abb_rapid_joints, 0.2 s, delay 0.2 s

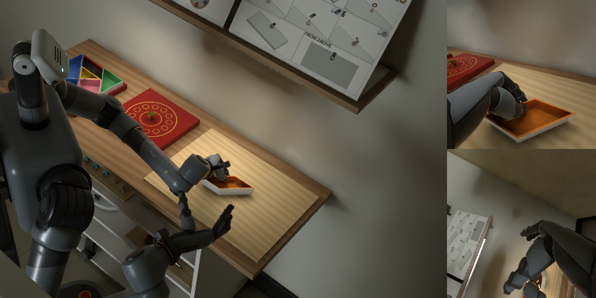R joints -30 18 54 140 -77 62 -113, 355 -317 406, 53 84 13, 82 -48 -31, 96, tips 17 -13 122, 29 106 123, 6 107 125, -18 107 121. L joints 46 21 -71 85 4 -95 153, 625 28 40, 51 -19 -84, -34 -94 1, 0, tips 16 -41 123, 24 -55 124, 6 -54 125, -13 -41 61. Torso joints 660. Base. Camera -78 -1035 1399, 39 61 -69, 89 -44 12
T_ROB_R: MoveAbsJ [-29.7,17.7,53.9,140.0,-77.0,61.9,-113.3], vmax, fine, tool0;
T_ROB_R: g_MoveTo 96.0;
T_ROB_R: Set_thumb [16.8,-12.7,121.9];
T_ROB_R: Set_index [29.1,106.0,123.5];
T_ROB_R: Set_middle [5.6,107.0,124.6];
T_ROB_R: Set_ring [-18.0,106.8,121.1];
T_ROB_L: MoveAbsJ [45.7,21.0,-70.7,85.3,3.9,-94.7,153.5], vmax, fine, tool0;
T_ROB_L: g_MoveTo 0.0;
T_ROB_L: Set_thumb [16.0,-41.1,123.1];
T_ROB_L: Set_index [24.2,-54.6,124.1];
T_ROB_L: Set_middle [5.6,-54.3,124.5];
T_ROB_L: Set_ring [-13.3,-40.6,60.7];
Set_torso [660.0];
Set_base [0.0,0.0,0.0];

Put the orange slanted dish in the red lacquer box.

T_ROB_L: MoveAbsJ [47.1,24.4,-68.3,92.1,5.9,-96.4,149.6], vmax, fine, tool0;
T_ROB_L: g_MoveTo 0.2;
T_ROB_L: Set_thumb [22.1,-72.9,107.1];
T_ROB_L: Set_index [23.2,-38.7,117.0];
T_ROB_L: Set_middle [5.6,-37.3,115.5];
T_ROB_L: Set_ring [-13.3,-41.6,57.0];
